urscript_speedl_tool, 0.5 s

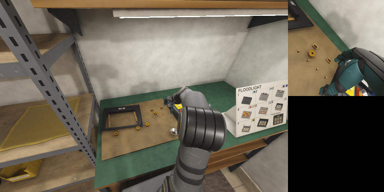R 162 518 532, 0 100 0, -29 0 96, 68, tips 13 -1 104, 18 79 105, 3 79 105. Base. Camera 619, 0 62 79, 100 0 0

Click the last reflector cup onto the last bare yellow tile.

speedl(in_tool([0.038, -0.190, 0.037, 0.00, 0.00, -0.92]), a=5)
rq_move(45)
set_thumb([0.000, 0.000, 0.000])
set_index([0.000, 0.000, 0.000])
set_middle([0.000, 0.000, 0.000])
set_base([0.000, 0.000, 0.000])
